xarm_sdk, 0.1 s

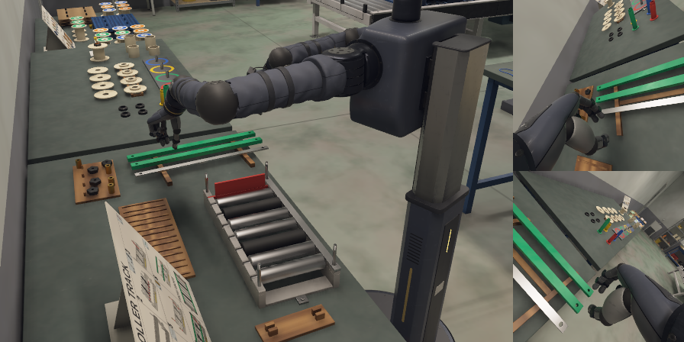R 539 75 145, 1 1 -100, 100 -7 1, 29, tips 15 25 125, 24 68 126, 7 69 126, -10 40 66, -21 39 60. L 530 435 146, -2 0 -100, -99 -10 2, 29, tips 15 -25 124, 24 -69 126, 7 -69 125, -10 -41 66, -21 -39 59. Base. Camera -685 1202 830, 64 -59 -49, -68 -73 -2
right.set_servo_cartesian([539.3, 74.6, 145.3, 179.7, -0.5, 85.9])
right.set_gripper_position(252)
right.move_thumb(14.5, 25.1, 124.5)
right.move_index(24.1, 68.1, 125.9)
right.move_middle(6.5, 69.1, 125.6)
right.move_ring(-9.9, 40.0, 65.9)
right.move_little(-21.4, 38.7, 59.7)
left.set_servo_cartesian([530.2, 434.9, 145.6, 179.0, 0.3, -84.1])
left.set_gripper_position(257)
left.move_thumb(15.0, -24.6, 124.5)
left.move_index(23.6, -68.6, 125.6)
left.move_middle(6.6, -68.6, 125.5)
left.move_ring(-9.8, -40.8, 66.3)
left.move_little(-21.0, -39.4, 59.4)
base.move(0.0, 0.0, 0.0)

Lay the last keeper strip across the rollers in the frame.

right.set_servo_cartesian([504.6, 87.7, 125.1, 180.1, 0.1, 74.4])
right.set_gripper_position(249)
right.move_thumb(14.6, 25.0, 124.5)
right.move_index(24.1, 68.6, 125.9)
right.move_ring(-9.9, 39.9, 65.8)
right.move_little(-21.2, 38.6, 59.8)
left.set_servo_cartesian([578.2, 462.8, 143.3, 179.5, -0.3, -95.6])
left.set_gripper_position(253)
left.move_thumb(15.3, -25.5, 124.5)
left.move_index(23.6, -68.7, 125.6)
left.move_middle(6.6, -68.1, 125.4)
left.move_ring(-9.9, -40.8, 66.4)
left.move_little(-20.7, -39.4, 59.4)
